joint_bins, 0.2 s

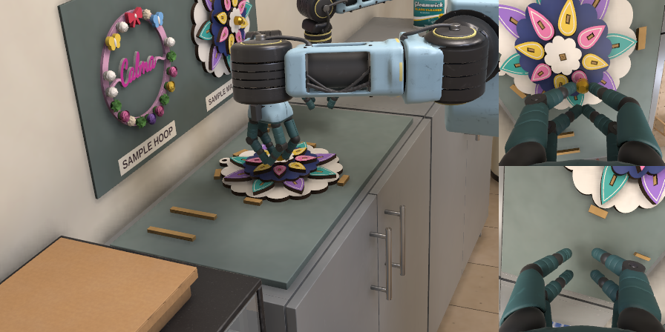R joints 81 52 -87 103 -96 87 -151, 476 -215 96, 0 0 -100, 93 38 0, 27, tips 18 -21 131, 19 21 131, -19 21 131, -19 -21 131. L joints 92 26 -102 95 -89 80 -123, 463 63 87, -1 1 -100, -98 21 1, 14, tips 18 16 131, 19 -14 131, -19 -5 129, -19 6 129. Torso joints 676. Base. Camera -179 1299 747, 44 -78 -44, -89 -45 -9

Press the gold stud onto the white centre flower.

128 128 128 128 128 128 128 61 128 128 128 128 128 128 128 128 128 128 128 128 125 112 130 107 129 129 107 1 128 128 128 128 128 128 128 128 128 128 128 128 128 128 128 128
